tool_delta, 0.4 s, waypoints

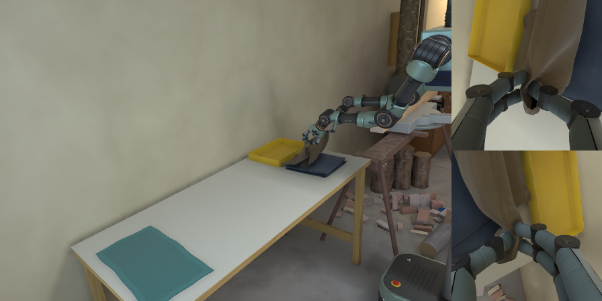R 546 675 2001, -60 76 25, -47 -59 65, 0, tips 0 -22 143, 12 -6 144, -12 -4 144. L 414 683 1838, -32 76 57, 70 59 -40, 0, tips 0 9 143, 12 -6 149, -12 -10 144. Base. Camera 876, -4 35 94, 99 10 0

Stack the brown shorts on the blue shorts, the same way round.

R472379521504506505500t500525488i500481487m500481487 L473621520496507495500t500475484i500531482m500516492 B500500500
